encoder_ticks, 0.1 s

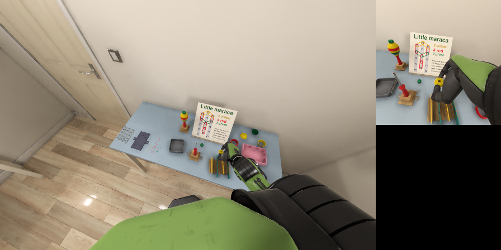R joints -34 28 129 -53 74, 349 -246 214, 30 35 -89, 76 -64 0, 12, tips 18 28 107, 17 65 108, 7 44 65, -10 42 58. Torso joints 899. Base. Head -12 55. Camera 120 -15 864, 56 -12 -82, -21 -98 0
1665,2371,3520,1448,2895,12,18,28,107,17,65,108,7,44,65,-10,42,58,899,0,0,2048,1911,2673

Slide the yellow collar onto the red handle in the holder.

1754,2231,3521,1363,2744,0,18,30,105,18,60,106,7,44,66,-10,42,58,899,0,0,2048,1911,2673
